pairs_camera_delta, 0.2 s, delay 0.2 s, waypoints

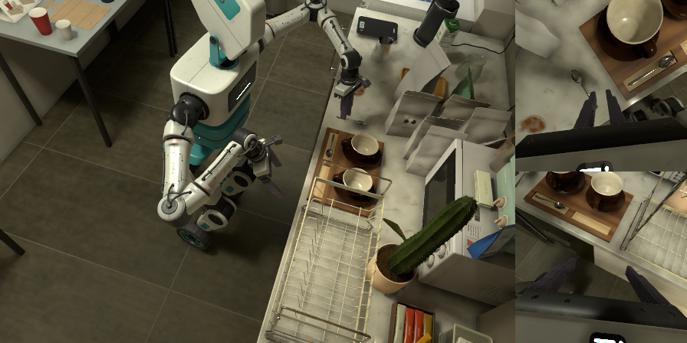R 77 28 1364, 45 49 75, 3 83 -56, 121. L 376 -244 1622, 9 68 73, -68 58 -45, 24. Base. Camera 1238, 6 -57 -82

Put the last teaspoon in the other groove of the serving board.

R: position x=+0 y=+0 z=+0 rotation rx=-0.2 ry=-0.3 rz=+0.5 | L: position x=+7 y=-7 z=+15 rotation rx=+0.6 ry=-5.1 rz=-7.4 | base forward=+0 left=+0 turn_left=-0.1
